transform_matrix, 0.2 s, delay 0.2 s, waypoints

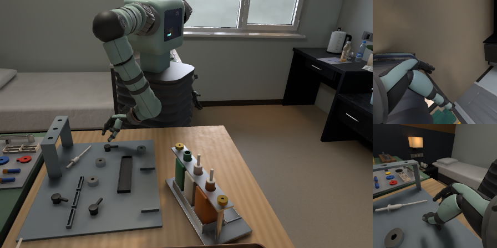R 58 -525 950, -31 -59 -74, -88 47 -1, 25, tips 13 13 104, 13 65 105, 5 36 62. L 145 240 811, 82 -57 -10, -7 -27 96, 81, tips 13 10 103, 18 -89 104, 3 -90 105. Base. Camera 641 -1196 1469, -33 82 -47, 92 40 4
right matrix: -0.356 -0.880 -0.314 0.058 -0.649 0.475 -0.594 -0.525 0.672 -0.007 -0.740 0.950; gripper: 0.025; thumb: 0.013 0.013 0.104; index: 0.013 0.065 0.105; middle: 0.005 0.036 0.062
left matrix: 0.571 -0.070 0.818 0.145 0.779 -0.266 -0.567 0.240 0.257 0.961 -0.097 0.811; gripper: 0.081; thumb: 0.013 0.010 0.103; index: 0.018 -0.089 0.104; middle: 0.003 -0.090 0.105
base: 0.000 0.000 0.000

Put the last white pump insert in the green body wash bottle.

right matrix: -0.354 -0.880 -0.318 0.058 -0.648 0.476 -0.594 -0.525 0.674 -0.005 -0.739 0.962
left matrix: 0.575 -0.071 0.815 0.145 0.777 -0.264 -0.572 0.240 0.256 0.962 -0.097 0.811
